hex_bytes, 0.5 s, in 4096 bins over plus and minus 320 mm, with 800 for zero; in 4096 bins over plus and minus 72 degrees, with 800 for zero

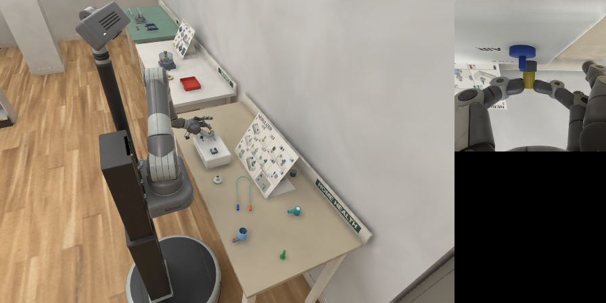R -67 1053 1364, 84 46 30, -32 -2 95, 12, tips 0 -21 158, 30 94 176, 0 14 160, -30 94 176. Base. Camera 1169, 2 67 74, 100 -3 0

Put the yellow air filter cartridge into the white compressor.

7FD7EF7FE800800800FFF8007F58068007EB80E80080D80C8007EB807800800800
